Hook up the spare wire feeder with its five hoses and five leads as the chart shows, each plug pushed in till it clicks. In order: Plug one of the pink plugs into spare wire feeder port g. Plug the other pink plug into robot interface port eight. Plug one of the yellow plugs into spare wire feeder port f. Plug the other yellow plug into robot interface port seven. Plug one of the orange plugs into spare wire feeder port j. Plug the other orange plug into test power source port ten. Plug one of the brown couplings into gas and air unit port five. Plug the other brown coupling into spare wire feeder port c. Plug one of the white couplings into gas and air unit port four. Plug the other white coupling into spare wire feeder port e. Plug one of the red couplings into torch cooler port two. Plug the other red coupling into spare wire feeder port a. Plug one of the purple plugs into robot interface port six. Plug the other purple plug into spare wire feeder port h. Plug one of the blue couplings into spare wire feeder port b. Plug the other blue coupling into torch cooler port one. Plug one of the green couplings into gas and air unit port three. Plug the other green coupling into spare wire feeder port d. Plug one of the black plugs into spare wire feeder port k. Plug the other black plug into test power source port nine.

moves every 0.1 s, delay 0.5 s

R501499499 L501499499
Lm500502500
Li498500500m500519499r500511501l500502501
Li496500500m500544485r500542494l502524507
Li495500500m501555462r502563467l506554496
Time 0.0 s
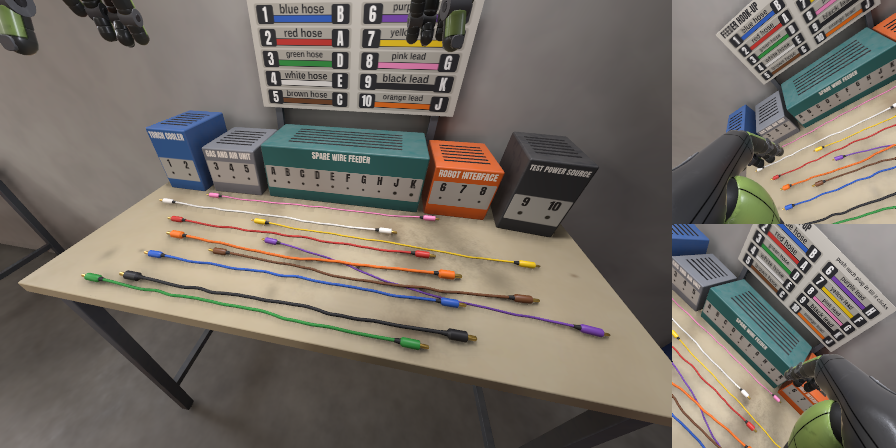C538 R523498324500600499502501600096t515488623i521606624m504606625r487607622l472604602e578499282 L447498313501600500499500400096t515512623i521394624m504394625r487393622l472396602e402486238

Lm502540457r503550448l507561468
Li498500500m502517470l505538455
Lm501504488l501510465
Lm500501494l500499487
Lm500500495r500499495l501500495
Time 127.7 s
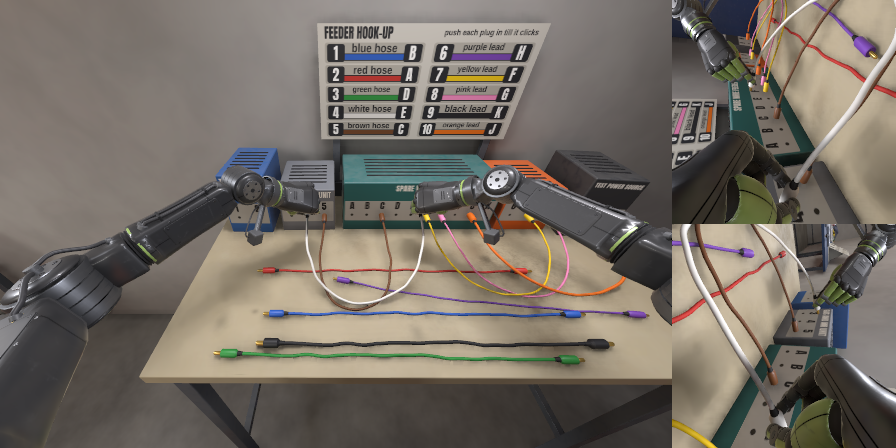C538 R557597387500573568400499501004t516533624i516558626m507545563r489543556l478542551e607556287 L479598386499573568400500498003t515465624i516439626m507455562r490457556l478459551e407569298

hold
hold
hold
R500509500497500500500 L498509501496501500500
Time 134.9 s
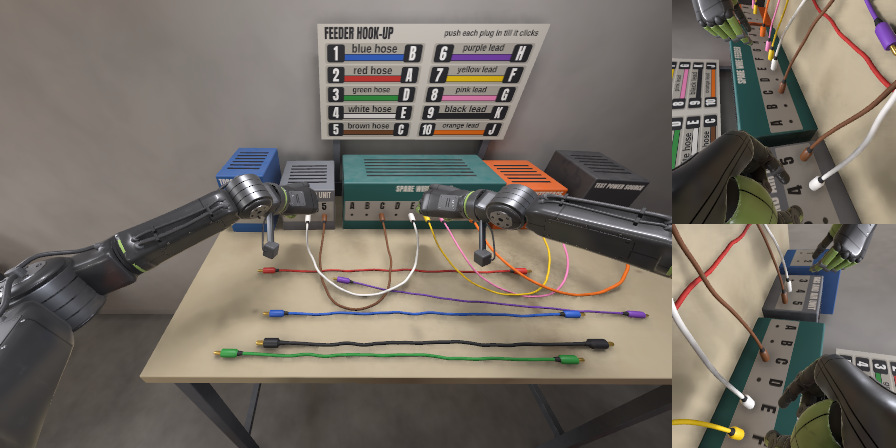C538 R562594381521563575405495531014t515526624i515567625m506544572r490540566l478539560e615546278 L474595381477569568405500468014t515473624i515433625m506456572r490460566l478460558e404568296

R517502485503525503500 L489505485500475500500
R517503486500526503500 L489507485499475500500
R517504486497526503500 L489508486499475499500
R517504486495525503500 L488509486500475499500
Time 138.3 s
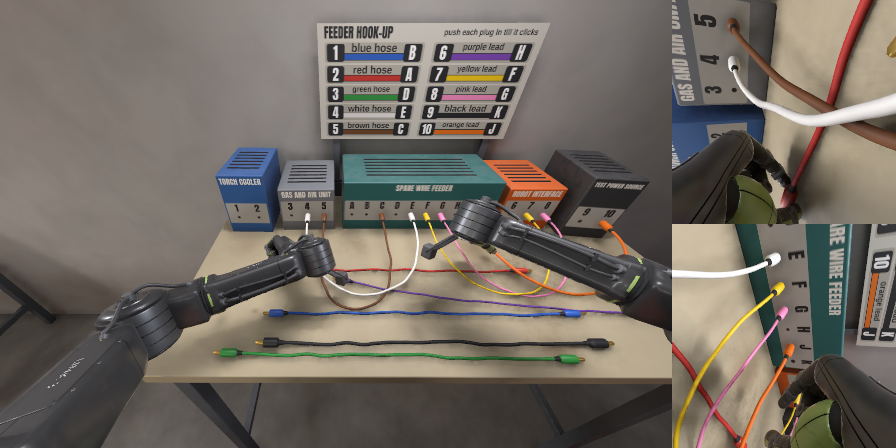C538 R591601358571571500500500600014t515526624i515567625m506543574r490540566l478539560e611564281 L457624359429571498502500400008t514470624i515437626m506457574r490460566l479460559e424588298

R468500499 L474472498500502500500t501486496i502512496e474484498
R466500498 L465473498500502500500m500500497r500500497l501500498
R466501498 L461477499500502500500i500512495m500500497r500500497l501499498
R467501499 L457485499500503500500m500500497l501499498
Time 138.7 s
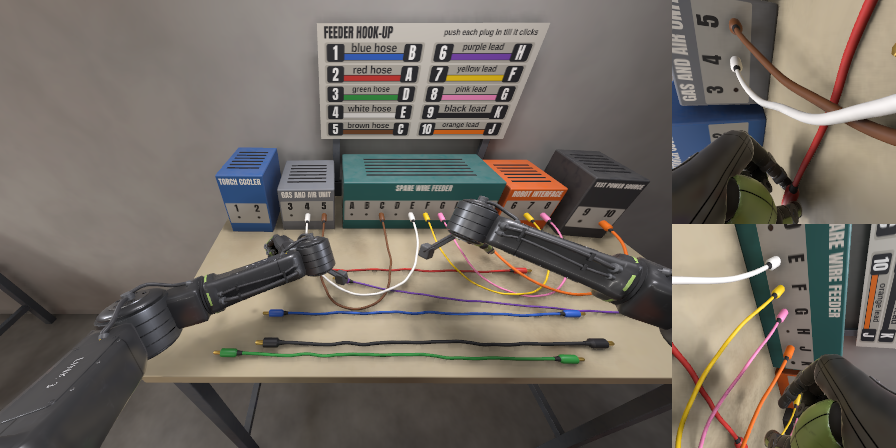C538 R588601358571571500500500600014t515526624i515567625m506543574r490540566l478539560e610564282 L456622358429571498502500400005t515469625i516441626m506456574r490460566l479460559e423587298

R467501499 L454492498500503500500m500500497r500500497l500500498
R467501499 L452496498500503500500m500500497r500500497l500500498
R467501499e474501515 L452497498500503500500e464490476
R467501498500501500500e475499514 L452498499500503500500m500500497r500499498l500499498
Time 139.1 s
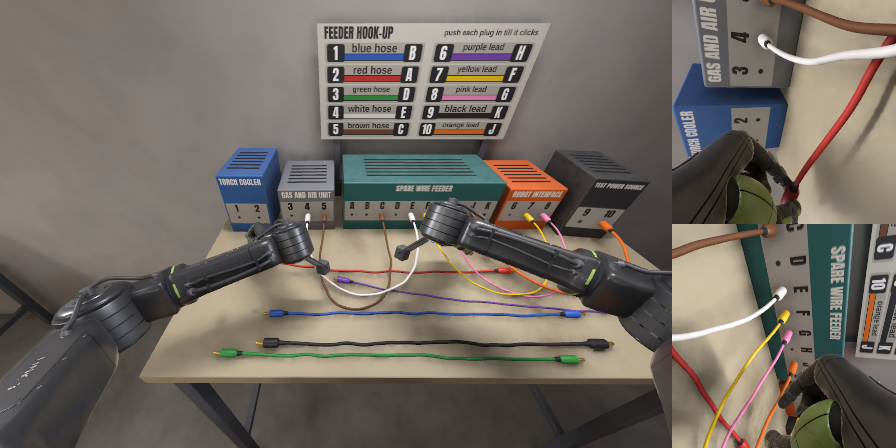C538 R576602358571571500500500600014t515526624i515567625m506543574r490540566l478539560e604566288 L445612358429571500500500400003t515467624i516441626m506456571r490460562l479460556e414582297

R467501498 L453498499500503500500
R468502499 L453498498500503500500m500500497
R469501499 L453497498500503500500m500499498r499499499l500499499
R469501499 L454498498500503500500
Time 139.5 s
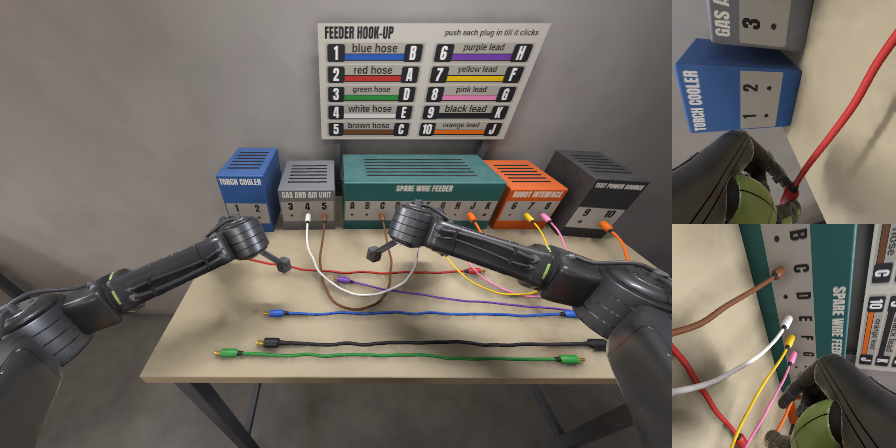C538 R562603358571571500500500600014t515526624i515567625m506543574r490540566l478539560e594568295 L426609358429571503495500400004t515467624i516441625m506456567r491460559l479460553e398579289

R468501499 L454498499500503500500
R468501499 L453498499500503500500r500498499
R469501498 L453497498500503500500
R470501498 L454497498501504500500t502484495i503515495
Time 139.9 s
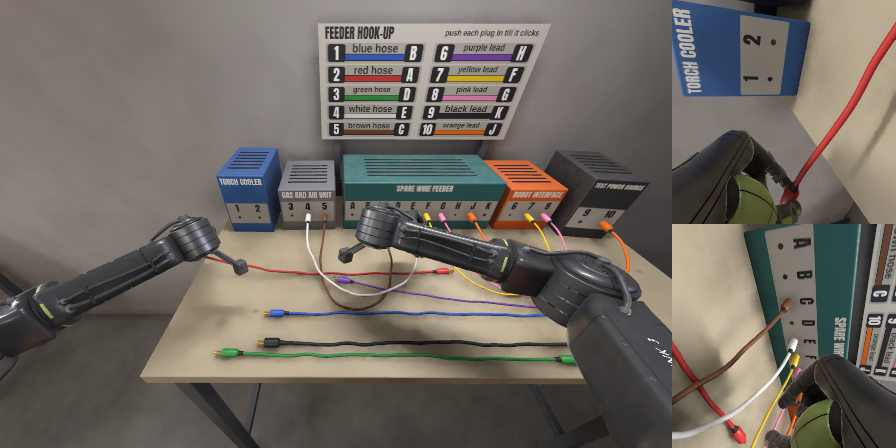C538 R548604358571570499501500600014t515526624i515567625m506543574r490540566l478539560e583569300 L405609358430571506491500400004t515467624i516441625m506456564r491459557l479459552e385575278

R469501499 L454497498501504500500t501487496i502512496e488486479
R469501499 L454498498500503500500t501486495i502514495
R470501499 L455497499500503500500
R476501499e475497501 L464498499500503500500t502484494i503517493
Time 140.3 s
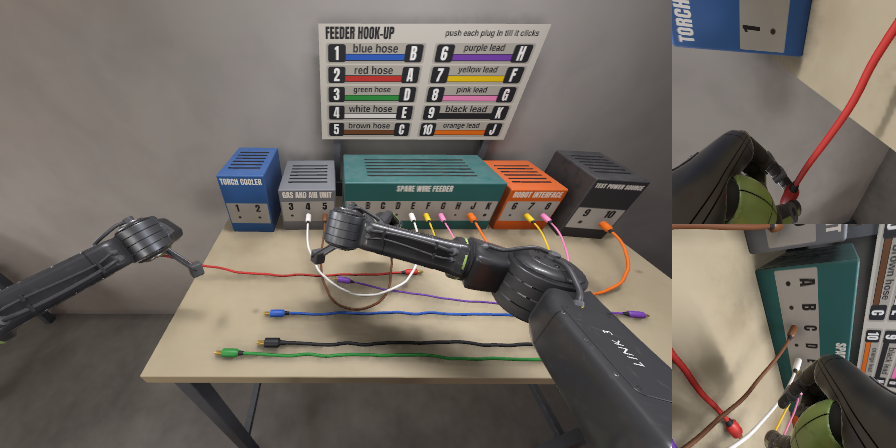C538 R534604358571570499501500600014t515526624i515567625m506543574r490540566l478539560e571570304 L385609358430571509486499401004t515467624i516441625m506455563r490458556l478458551e376570266

R483501499 L474498498t502481493i504520492
R492499499 L488498498t502478492i504522491
R498499498 L497497499501501501500t501486496i501515495m500500499
Lt502488497i499512496
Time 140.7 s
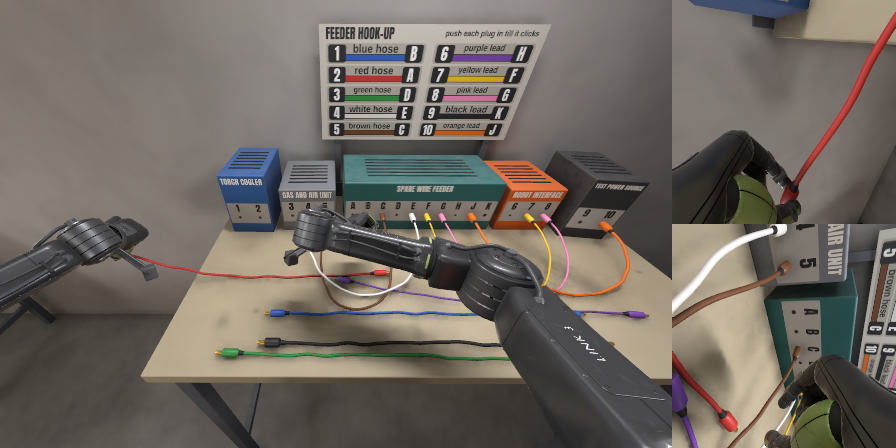C538 R521605358571570499501500600014t515526624i515567625m506543574r490540566l478539560e558571306 L365608358431571513482499402004t515467624i516441625m506455563r490457556l478458551e371565257

hold
Lt503488496
hold
R502499499 L502499498
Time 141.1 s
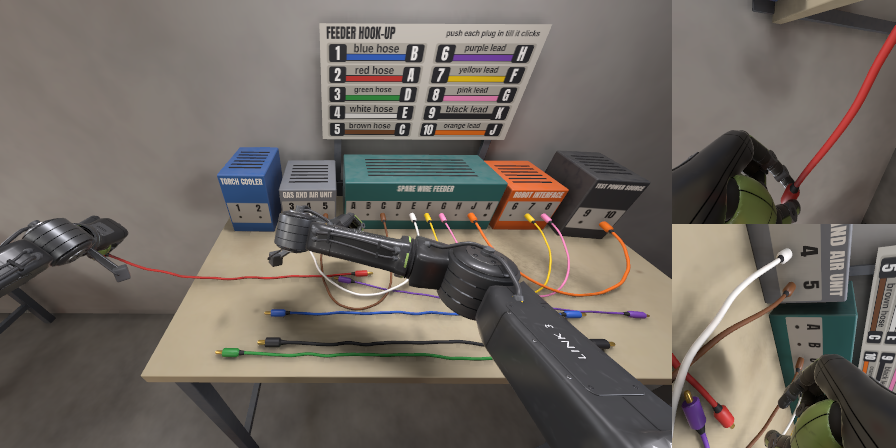C538 R514606358571570499501500600014t515526624i515567625m506543574r490540566l478539560e551570306 L355608358431571514479500402003t514466624i519442626m506455563r490457556l478458551e370563253

hold
hold
hold
hold
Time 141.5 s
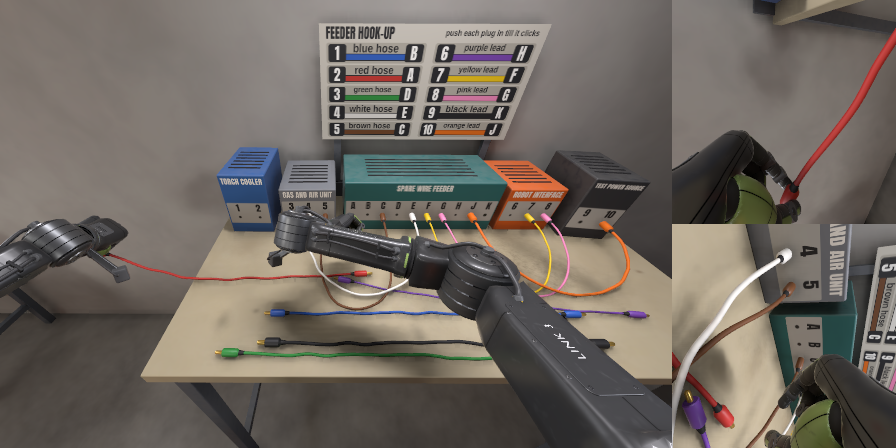C538 R514606358571570499501500600014t515526624i515567625m506543574r490540566l478539560e550570306 L355608358431571515479500402004t515467624i516441626m506455562r490457556l478458551e370563253

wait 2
R501510496500499500500
R502521493500497500500 L502498499
R502529492500497500500
R502531493500497500500
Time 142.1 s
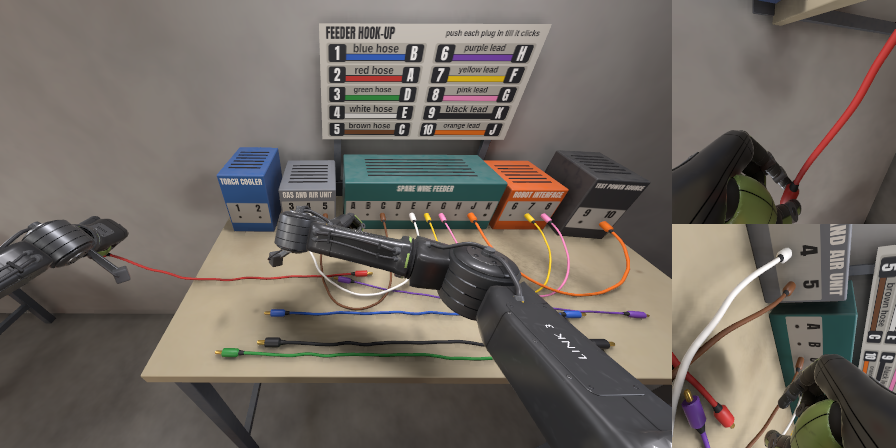C538 R514606358571570499501500600014t515526624i515567625m506543574r490540566l478539560e551570306 L356608358431571515479500402004t515467624i516441626m506455562r490457556l478458551e370563253

R501525495
R501514498
R500506501
R501502503
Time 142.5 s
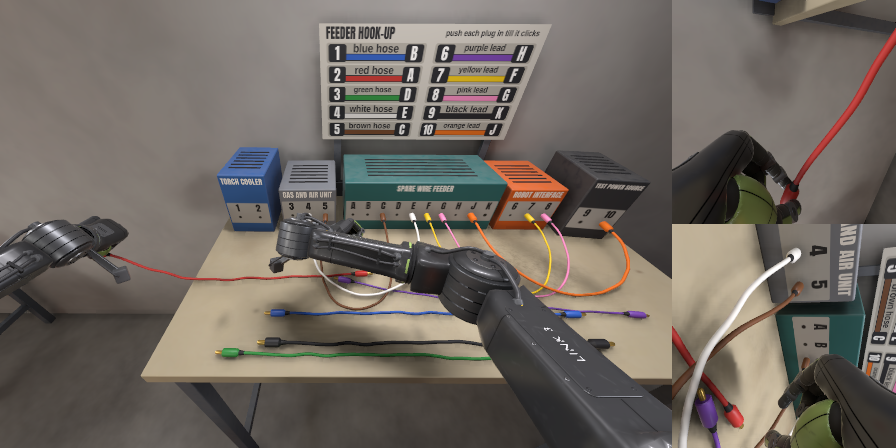C538 R515610357571570501499500600014t515526624i515567625m506543574r490540566l478539560e552573305 L356608358431571515479500402004t515467624i516441626m506455562r490457556l478458551e370563253

R501502503
R501504501
R501505499
R501503499
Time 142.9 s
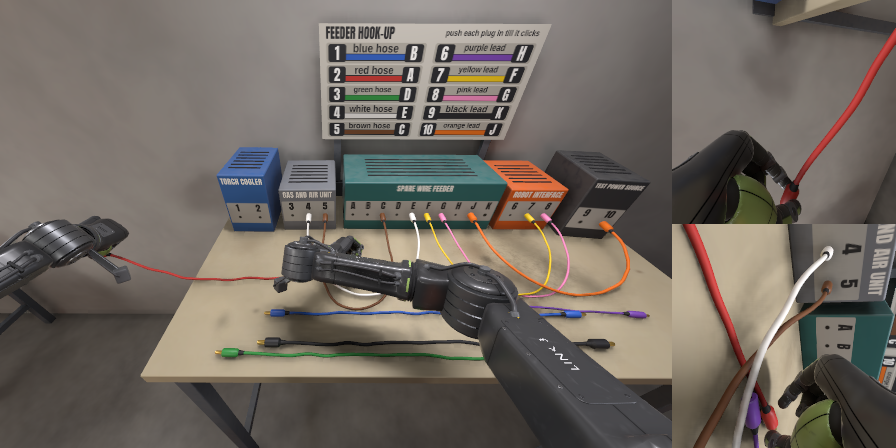C538 R515621355571570502496500600014t515526624i515567625m506543574r490540566l478539560e552579303 L356608358431571515479500402004t515467624i516441626m506455562r490457556l478458551e369563253

hold
R501500499
hold
Rt501501500
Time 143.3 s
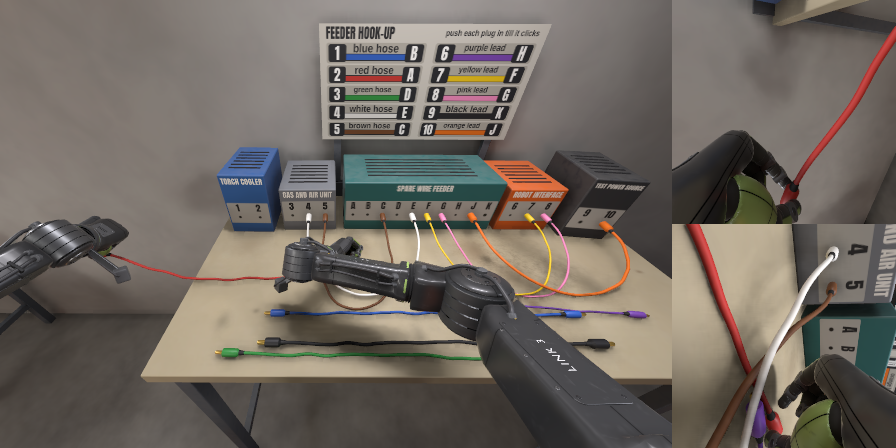C538 R515623357571570502496501600014t515526624i515567625m506543574r490540566l478539560e552579303 L356608358431571515479500402004t516467624i516441626m506455562r490457556l478458551e370563253

hold
R502500499t501505500i500495500
R507500499
R511501499t501505500i501494500
R509501499t501504500i501494500
Rt501504500i501495500
Rt501504500i501494500
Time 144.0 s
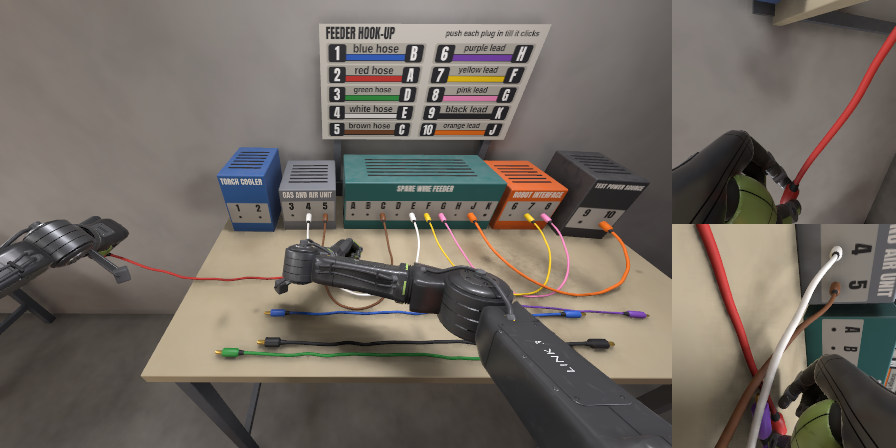C538 R515624357571570502496500600013t514527624i515567625m506543574r490540566l478539560e551580303 L356608358431571515479500402004t516467624i516441626m506455562r490457556l478458551e370563253

R503500499t501506498i501492497
R503494499t502516494i503482493m500500497r500500498l501500498e501494502 Lt500488496i502513495
R503485499t503526489i505473487r500500497e502490503
R502475499t503525490i505476489m500500497l501500497e501487504
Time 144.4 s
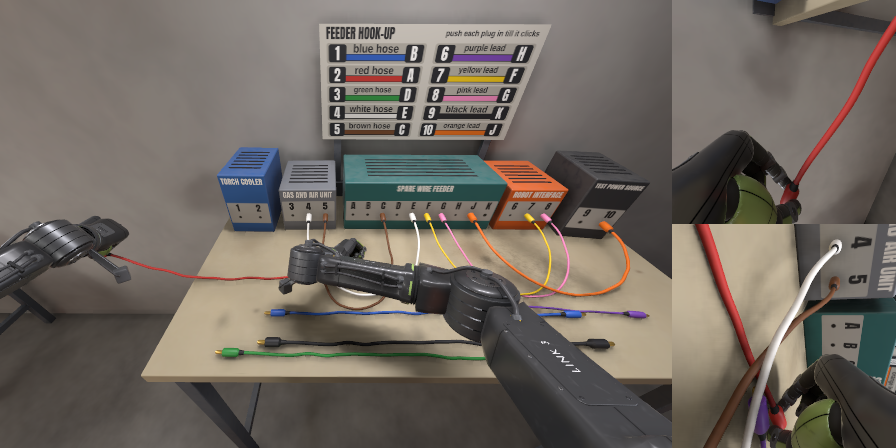C538 R517624357571570503496500600005t514532624i515561626m506543574r490540566l478539560e554580303 L356608358431571515479500402004t516467624i516441626m506455562r490457556l478458551e370563253

R501471498t502516495i503484494m500500497r500500497e501486504
R501480498t501512497i502488496m500500497r500500497l501500498
Rt501512496m500500497l500500498
Rm500500497r500500497l500500498
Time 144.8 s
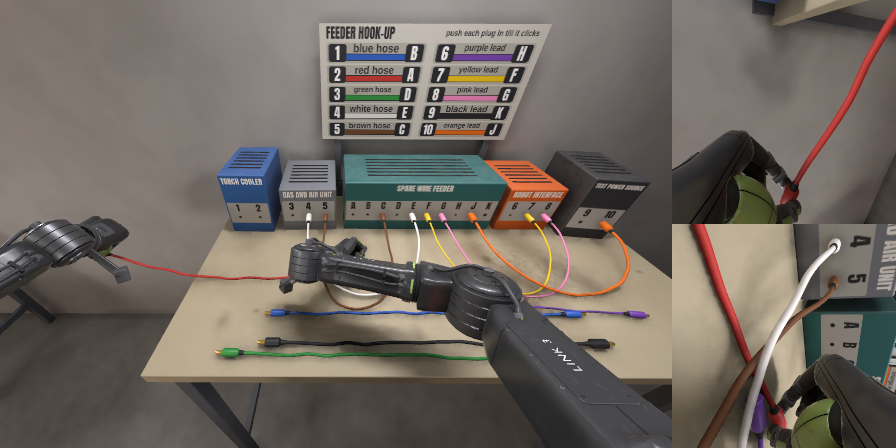C538 R517622357571570503496500600003t515533624i516558625m506544573r490540565l479539559e554579303 L356608358431571515479500402004t515467624i516441626m506455562r490457556l478458551e370563253

Rm500500497l500500498
hold
Rm500500497r500501498l500501498
hold
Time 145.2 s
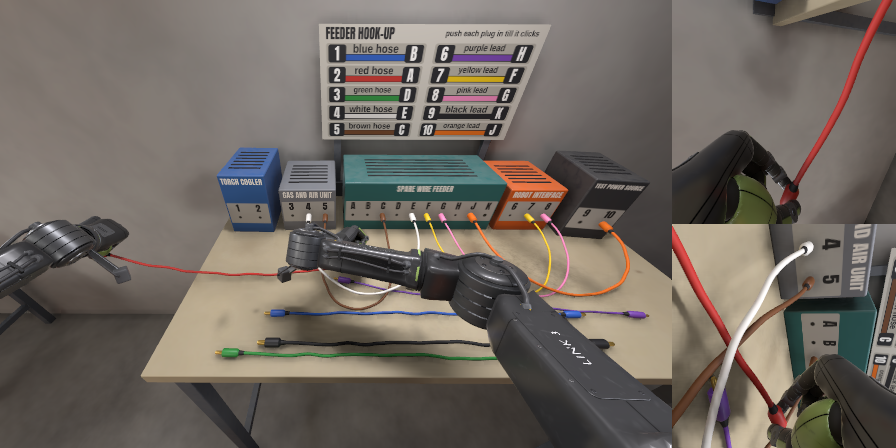C538 R517614357571570503496500600003t515533624i516559626m507544569r490540561l479540556e555575305 L356608358431571515479500402004t515467624i516441625m506455562r490457556l478458551e370563253

hold
Rm500501498r500501499l500501499
hold
hold
Rr500501499l500501499
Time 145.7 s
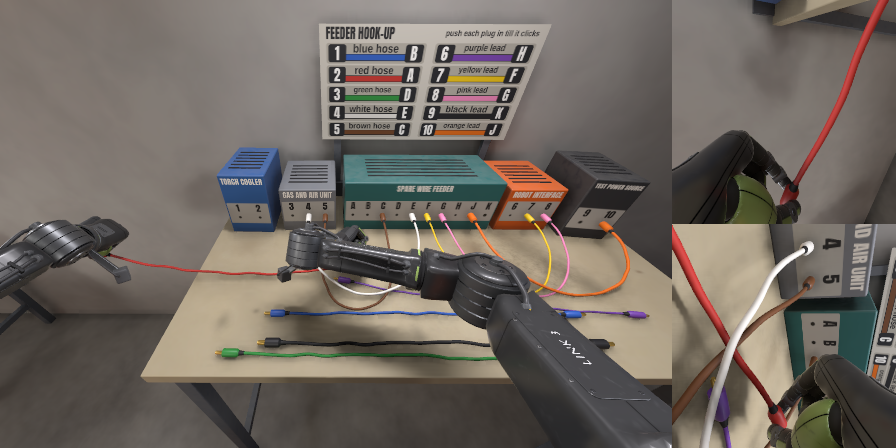C538 R517614357571570502496500600003t515533624i516559626m507544566r490540559l479540553e555574305 L356608358431571515479500402004t515467624i516441625m506455562r490457556l478458551e370563253

hold
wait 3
R498491507500494501500 L512495504501506500500
R495484516500487501500 L524491509503512501500
R496480521500481500500t502514496i503486495r499501500 L536487514504518501500
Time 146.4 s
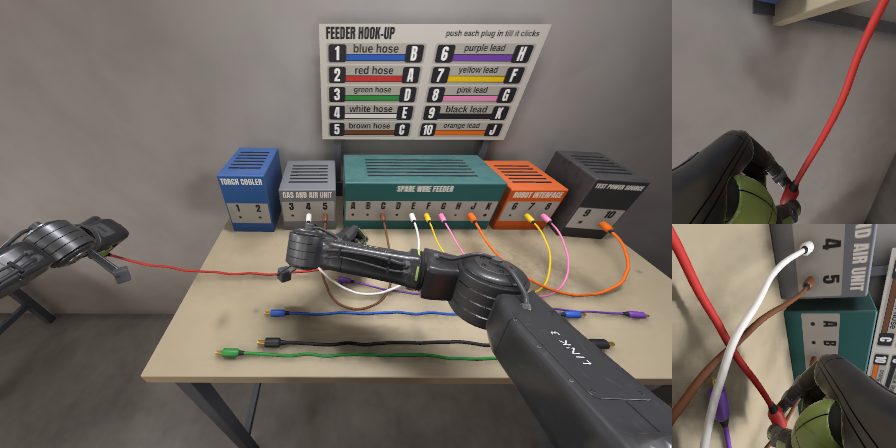C538 R517614357571570502496500600004t515533624i516559626m507545563r490542556l478542551e555575305 L356608358431571515479500402004t515467624i516441625m506455562r490457556l478458551e370563253

R498479522500477500500t502517494i503484493 L543485518505522502500
R500480522500475501500t503520493i503481492 L547484519505524502500t503486496m500500501
R501481521500474501500t503522491i503478490 L547485518505524501500t503483494i503516494
R501483519500474501500t503525490i504476489 L547487517504524501500t503480493i503519492
R500484518500474501500t504527488i504473487e525489497 L548489515502524501500t504478492i504522491
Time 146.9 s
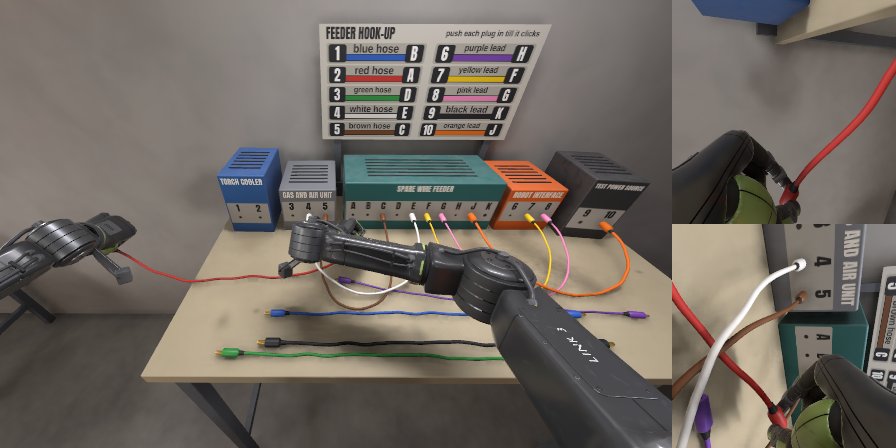C538 R516610362570571511484501599004t515533624i516559626m507545563r490542556l478542551e557572305 L362606361433570525467502405004t514467624i516441625m506455562r490457556l478458551e370563253

R501488516500474501500e525490496 L548491513501524501500t504475490i505524489
R502490514500474501500t504526489 L550493512499523501500t504473488i505526487e508497520
R502494512499474501500 L550496510497523501500
R502495511499474501500 L551496509497523501500
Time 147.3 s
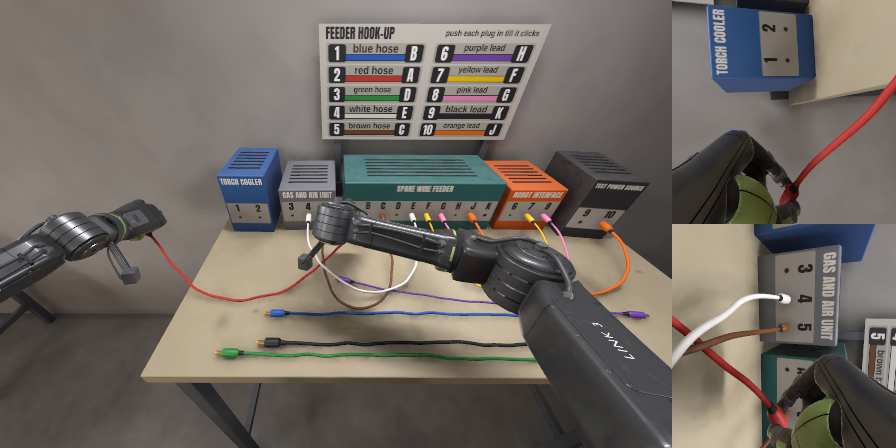C538 R515602372561571535449501586003t515534624i517559625m507545563r489543556l478542551e566567306 L382600370445566551437507423004t514467624i516441625m506455563r490457556l478458551e370564255

R502498509499475501500 L551499507496522501500t504474489
R502499508500475501500 L552498506495522501500
R502500507500474501500 L552499506494522501500
R502501507499475501500 L550499506494522502500
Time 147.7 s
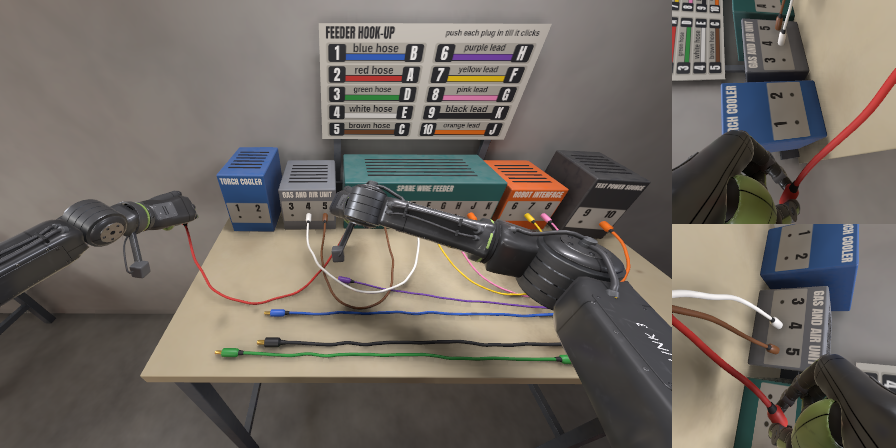C538 R514597380543572555421501561002t514534624i517559625m507545563r489543556l478542551e577563304 L403597377464565567415506448003t515466623i516442625m506455563r490457556l478458551e373563262

R502501506500480500500t505526489 L541499504496518501500
R501500504500485500500 L530498502497512501500
R500499500500492501500t505523491i503476489 L516499500499506500500
R500498498500497501500t504515495i502484494r500500499 L505498499500502500500t504481493i503520492m500500499
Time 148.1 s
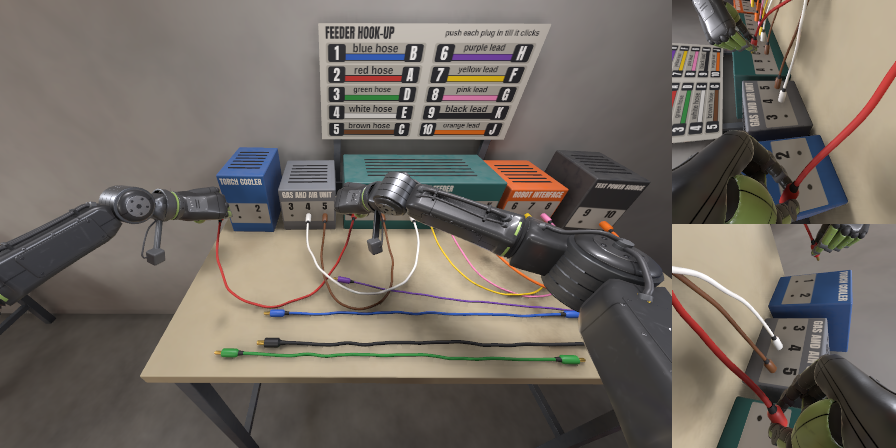C538 R513597384520573566404501528002t514534624i517559625m507545563r489543556l478542551e585561301 L425597381486569571402503478003t515466623i517442625m506455563r490457556l478458551e379564273

Rt503511497i500488496 L500499499t503489497i501512496
hold
hold
Lt503487496i501512496
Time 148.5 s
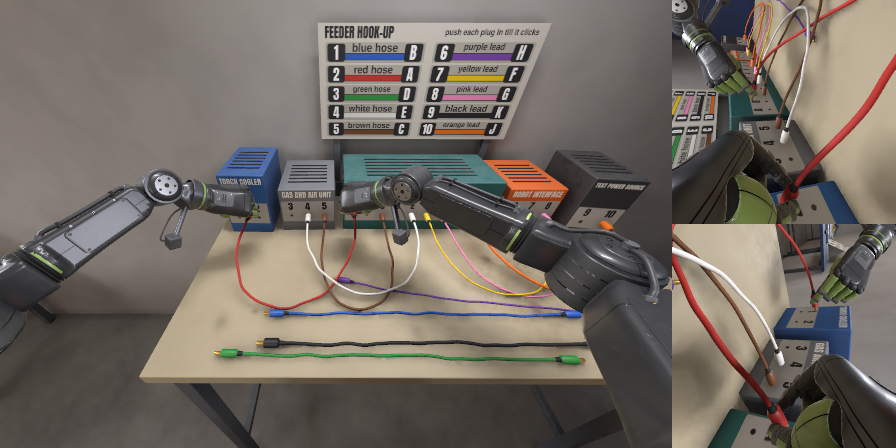C538 R512597387501573568400500502002t515534624i517559625m507545563r489543556l478542551e585561300 L441597383501573568400500501003t515466623i517442625m506455563r490457556l478458551e387566283

hold
hold
hold
hold
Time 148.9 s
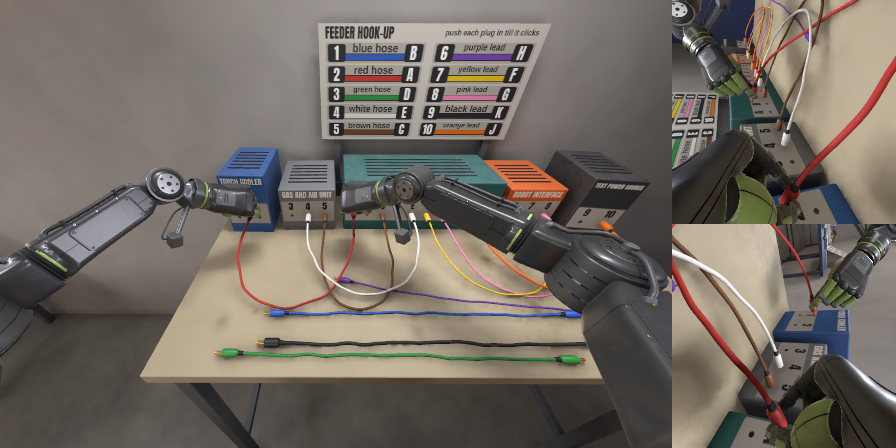C538 R512597387500573568400499500004t516533624i516559625m507545562r490543556l478542551e586562300 L442597383502573568400500502004t515467624i516441625m506455562r490457556l478458551e389566284

R501499499
Rt500512496
hold
hold
